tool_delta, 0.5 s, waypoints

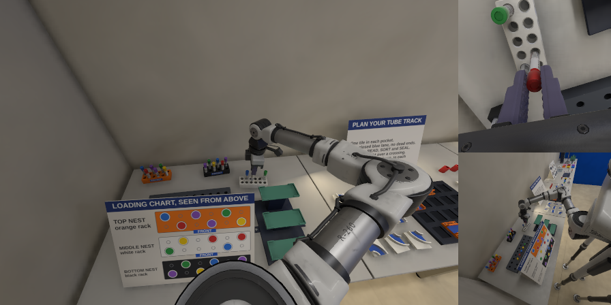R 110 549 482, -1 100 0, -1 0 -100, 15. Base. Camera 1465, 0 67 74, 100 0 0

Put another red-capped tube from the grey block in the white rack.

R498500520500500500496 B500500500
